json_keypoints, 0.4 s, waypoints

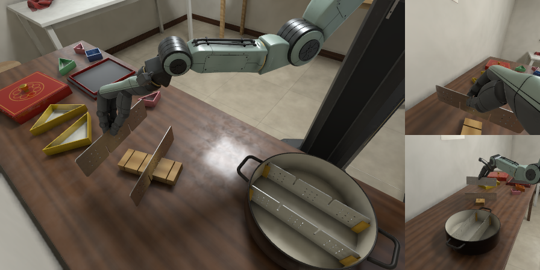R 872 -121 184, 48 26 -84, 63 -76 13, 0, tips 20 50 149, 27 66 151, 6 65 149, -16 64 145. Base. Camera 819 353 596, -28 -60 -75, -89 45 -3
{"arm": {"points": [813.9, -151.9, 284.5, 865.3, -113.2, 182.7, 877.9, -128.5, 185.2], "thumb": [20.1, 49.8, 148.7], "index": [27.2, 66.2, 150.7], "middle": [5.6, 65.1, 149.5], "ring": [-16.4, 64.0, 144.9]}, "base": [0.0, 0.0, 0.000]}

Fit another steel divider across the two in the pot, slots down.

{"arm": {"points": [806.5, -144.3, 286.1, 858.0, -106.4, 184.1, 870.6, -121.7, 186.8], "thumb": [22.8, 67.9, 142.0], "index": [26.8, 57.5, 148.2], "middle": [5.5, 61.6, 147.8], "ring": [-16.0, 63.3, 144.8]}, "base": [0.2, 0.0, 0.000]}
